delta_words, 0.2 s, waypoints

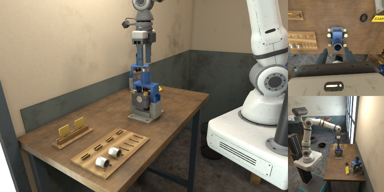R -1 159 816, 0 100 0, 46 0 89, 56. Base. Camera 407, -1 36 93, 100 2 0

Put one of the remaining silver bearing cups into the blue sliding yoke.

R left 13 up 4 near 31 ccw 19 tipleft 1 close 12 B500500500
